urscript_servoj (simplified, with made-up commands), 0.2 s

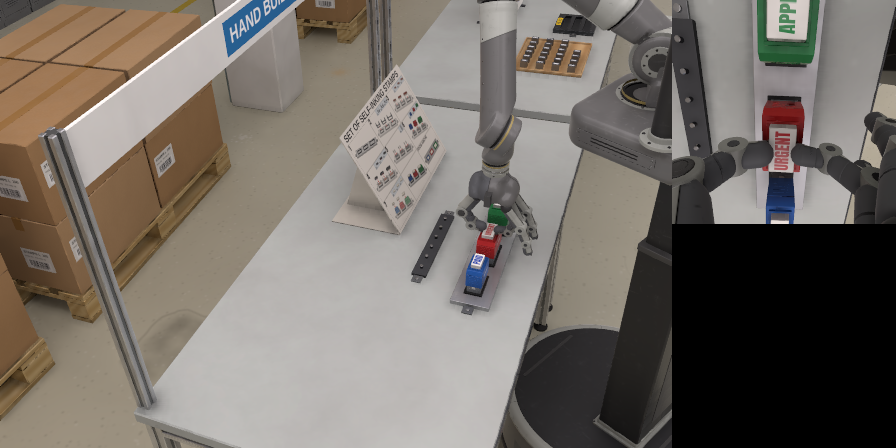R joints -28 50 40 132 -90 37 -80, 211 336 943, 2 -2 -100, -90 -44 -1, 16, tips 0 -22 155, 30 95 176, 0 17 156, -30 94 176. Torso joints 944. Base. Camera -642 1436 2028, 64 -48 -60, -64 -76 -7
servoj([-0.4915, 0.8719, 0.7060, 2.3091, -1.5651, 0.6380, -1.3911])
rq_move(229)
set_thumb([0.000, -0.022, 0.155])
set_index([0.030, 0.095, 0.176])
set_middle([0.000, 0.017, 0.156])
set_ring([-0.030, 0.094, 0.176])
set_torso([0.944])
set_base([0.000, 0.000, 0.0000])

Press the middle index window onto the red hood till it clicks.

servoj([-0.5032, 0.9006, 0.6854, 2.2921, -1.5832, 0.6324, -1.3809])
rq_move(253)
set_thumb([0.000, -0.009, 0.150])
set_index([0.030, 0.094, 0.176])
set_middle([0.000, -0.005, 0.147])
set_torso([0.943])
set_base([0.000, 0.000, -0.0004])
